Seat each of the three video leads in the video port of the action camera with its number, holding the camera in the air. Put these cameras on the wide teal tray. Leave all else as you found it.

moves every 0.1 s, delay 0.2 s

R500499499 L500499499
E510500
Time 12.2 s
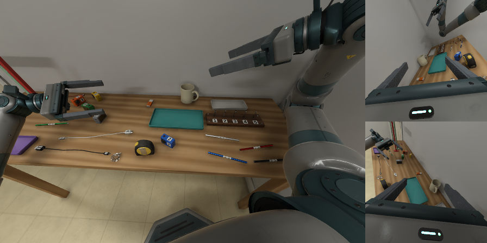C545 R528534358433550555559491580128e612571347 L419566358595507532528534410128e354599260 E480545

E534500
E568499
E600499
E621499
E624499
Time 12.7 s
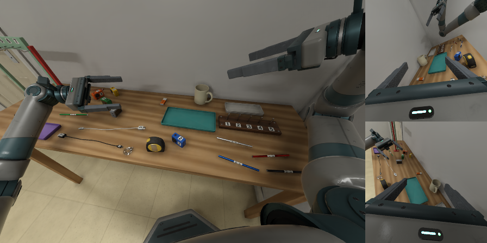C545 R548534351443550565571491569128e629571326 L440566369599507515512534407128e360599284 E490545

E610499
E580500
hold
hold
hold
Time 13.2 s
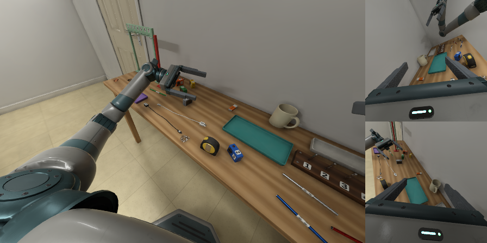C545 R603534305487550586598491520128e657571240 L522566379591507459460534415128e409599351 E523545

hold
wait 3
R499498499 L499498499
R499495499e499498501 L499495499e502497500
R499491499e499493501 L499490499e502492500
R499485499e499488501 L500485499e502486500
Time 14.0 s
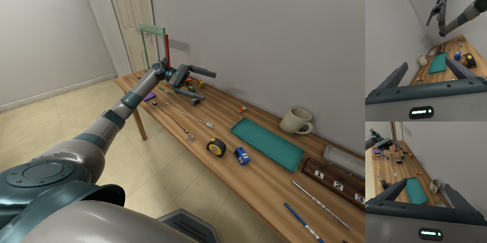C545 R606534300491550586598491516128e657571234 L528566378589507456456534417128e413599354 E525545

R499479499e499482500 L500480499e501480501
R499473499e500476501 L500474499e501475501
R499468499e500471502 L499468499e502471502
R499465499e500468502 L499465499e502469502
R499466499e500468502 L499465499e502469502
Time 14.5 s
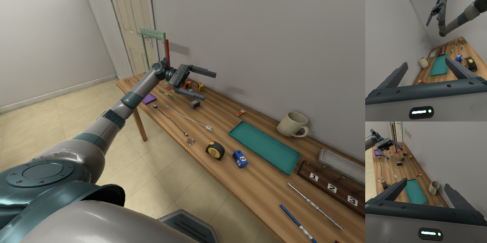C545 R606534300491550586598491516128e657571234 L528566378589507456456534417128e413600354 E525545

R499469499e500471501 L499468499e502470501
R499470499e499473501 L499470499e501471501
R499471499e499474501 L499471499e501472500
R499470498e499473501 L499471499e502472500
R499470498e499473501 L499470499e502471500
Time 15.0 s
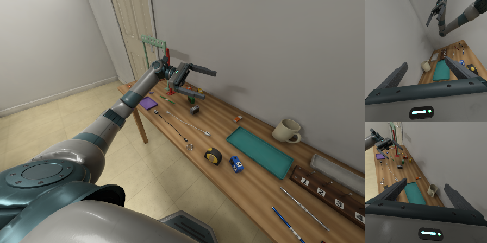C545 R606533300491550586598491516128e657570234 L528564378589507456456534417128e413599355 E525545

R499469499e499472501 L500469499e502470501
R499469499e500472501 L500469499e502470501
R499470499e499473501 L500471499e502471501
R500470499e499473501 L499471499e502471500
R500470499e499473501 L499470499e502471500
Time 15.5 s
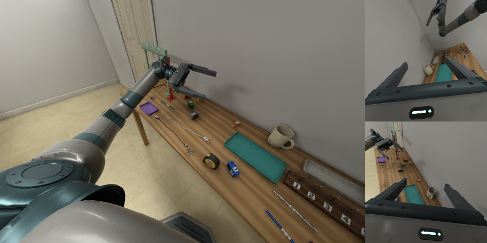C545 R606532300491550586598491516128e657570234 L528564378589507456456534417128e413599355 E525545

R499470499e499473501 L499469499e502471500
R499469499e500471501 L499468499e502470501
R499471499e500473501 L499471499e502471501
R499470499e500473501 L499470499e502471501
R499470499e499473501 L499471499e502471501
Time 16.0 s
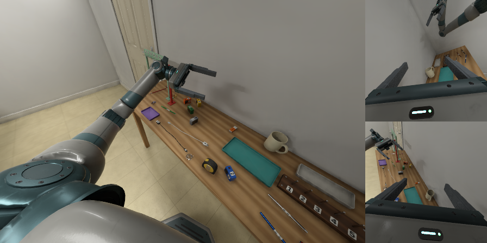C545 R606533300491550586598491516128e657570234 L528564378589507456456534417128e413599354 E525545

R499470499e499473501 L499470499e502471500
R499470499e499473501 L499470499e502470501
R499470499e499473501 L499470499e502471501
R499471499e499474501 L500471499e502471501
R499473499e499477501 L500473499e502473500
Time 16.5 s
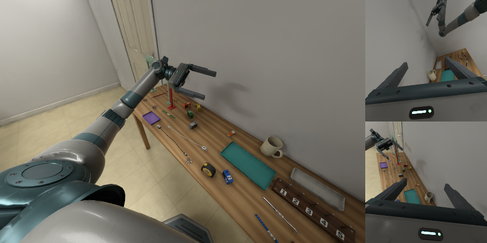C545 R606533300491550586598491516128e657570234 L528565378589507456456534417128e413599354 E525545

R499478498e498481500 L499478499e501476499
R499484498e499487500 L499484499e501482499
R499490499 L499490499
hold
hold
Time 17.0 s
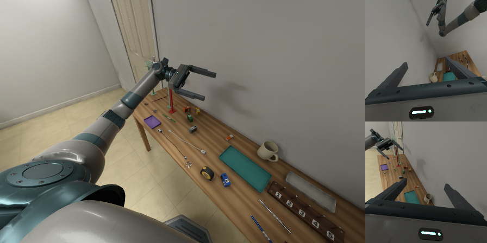C545 R606534300491550586598491516128e657571234 L528566378589507456456534417128e413599354 E525545

hold
hold
L500502500503496501460
R499499498 L501506503506492503460
L503511506509487504460
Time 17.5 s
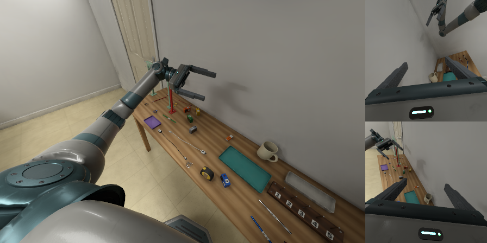C545 R606534300491550586598491516128e657570234 L528566378589507456456534417126e413599354 E525545

L503514509512483505460
L504516510514481506476
L503517511516481506500
L503516511517481506500
L503516511518482505500
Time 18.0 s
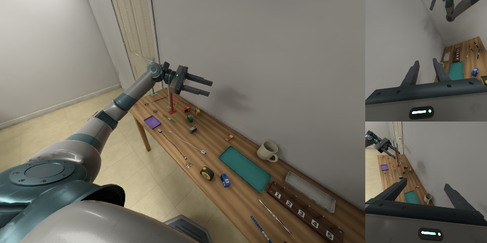C545 R606534300491550586598491516128e657571234 L530571381595518476471544415047e405597352 E525545

L503516511519483505500
L502515511520484505500
L501514510520484504500
L501514509521485504500
L501513509522486504500
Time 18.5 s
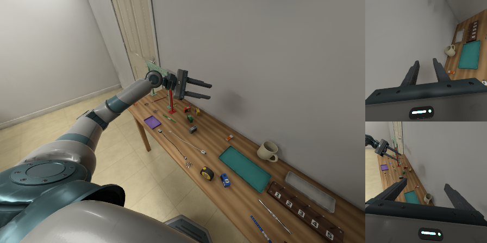C545 R606534300491550586598491516128e657571234 L531579386596528506486564424047e397594349 E525545

L502513510523487504500
L502512510523488503500
L502512510523489503500
L501511509524490503500
L501510509524491503500
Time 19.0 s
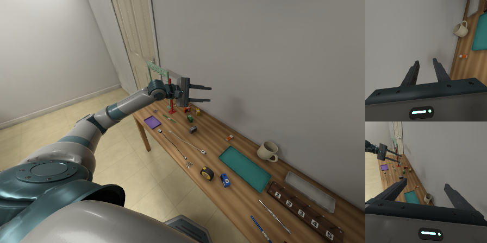C545 R606534300491550586598491516128e657571234 L532585390591527532495584445047e396598346 E525545

L501510508525492503500
L501511507525492503500
L501511507525493503500
L501511507525494504500
L502510507525495504500
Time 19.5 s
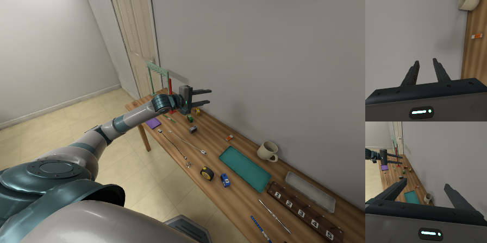C545 R606534300491550586598491516128e657571234 L533589394585516550496597476047e400610340 E525545

L502510505526497504500
L502510505526498504500
L502510504526498504500
L502510504525499504500
L502510503525500504500
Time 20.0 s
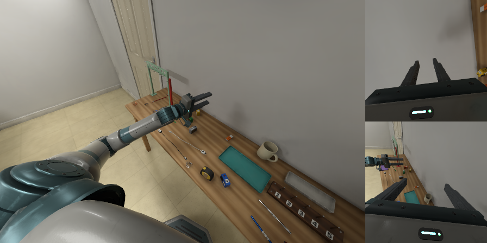C545 R606534300491550586598491516128e657571234 L534594397582501558490599512047e403621333 E525545

L503510503525501504500
L503510503525502505500
L503511502525503505500
L503510502525504506500
L503511501525504506500
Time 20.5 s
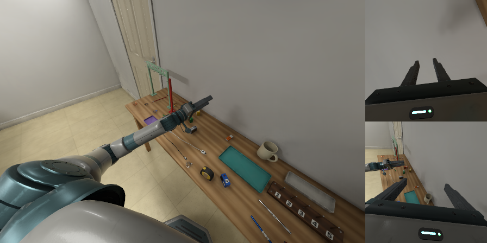C545 R606534300491550586598491516128e657571234 L536598399583486555485588545047e405628326 E525545

L503511501525504506500
L503512501524505507500
L503511501524506507500
L503511501524507508500
L503512501524507508500e508495509
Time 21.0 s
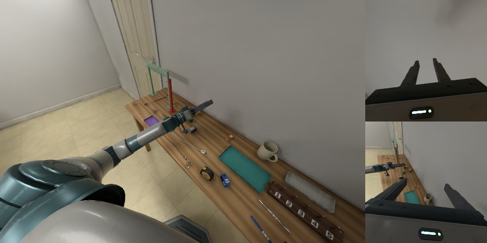C545 R606534300491550586598491516128e657571234 L537603400587477543482565574047e407630325 E525545

L503512501523507509500e509493512
L503513501523508509500
L503513501522508510500
L503513502522509510500
L502513502522509511500
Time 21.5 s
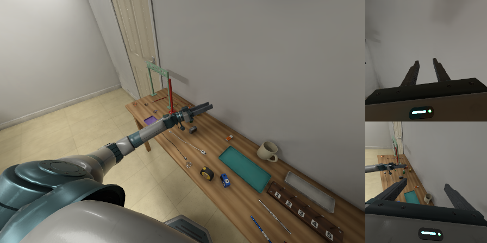C545 R606534300491550586598491516128e657571234 L539609400594476525484535592047e410629328 E525545

L502514502521509511500
L502514502521509512500
L502514502521510512500
L501514503521510513500
L501514503520510513500
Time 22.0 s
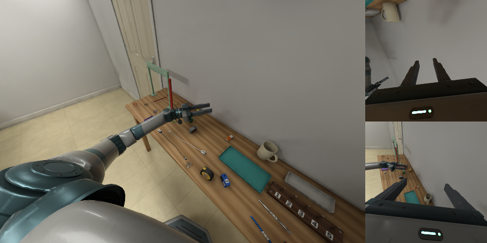C545 R606534300491550586598491516128e657571234 L540615401599485507493504600047e412622336 E525545

L500514504520509514500
L500514504520509514500
L499515505520510515500
L499515506519510515500
L499514506519510516500
